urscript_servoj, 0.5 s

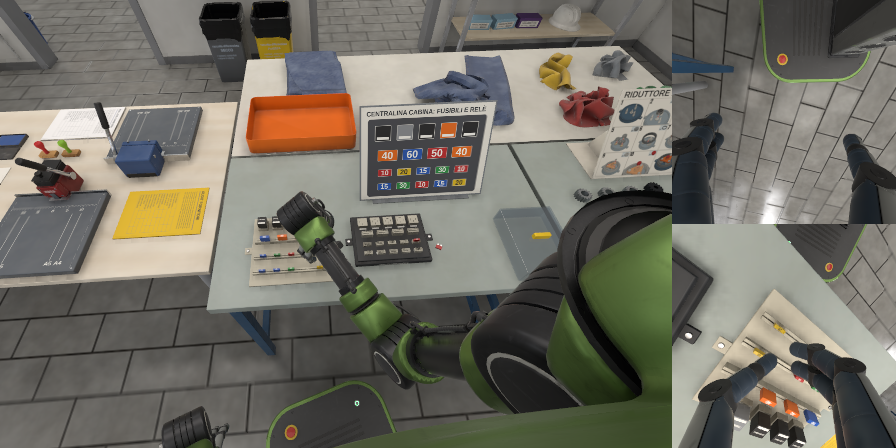R joints -18 8 101 -31 -100 -108, 512 -117 882, -5 15 -99, -47 87 15, 13, tips 0 -16 146, 12 15 147, -12 14 146. L joints 10 -38 111 -12 -108 -16, 129 254 720, 4 2 -100, -99 11 -4, 126, tips 0 75 145, 12 -74 147, -12 -74 147. Torso joints 662. Base. Head -21 56. Camera 98 -25 1655, 52 -20 -83, -35 -94 0
servoj([-0.3136, 0.1475, 1.7548, -0.5393, -1.7382, -1.8768]) # right
rq_move(228) # right
set_thumb([0.000, -0.016, 0.146]) # right
set_index([0.012, 0.015, 0.147]) # right
set_middle([-0.012, 0.014, 0.146]) # right
servoj([0.1746, -0.6678, 1.9294, -0.2071, -1.8919, -0.2792]) # left
rq_move(0) # left
set_thumb([0.000, 0.075, 0.145]) # left
set_index([0.012, -0.074, 0.147]) # left
set_middle([-0.012, -0.074, 0.147]) # left
set_torso([0.662])
set_base([0.000, 0.000, 0.0000])
set_head([-0.3605, 0.9811])

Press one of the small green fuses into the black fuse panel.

servoj([-0.4624, 0.2338, 1.5348, -0.5432, -1.6959, -1.6808]) # right
set_index([0.012, 0.014, 0.147]) # right
set_middle([-0.012, 0.015, 0.147]) # right
set_head([-0.3617, 0.9818])
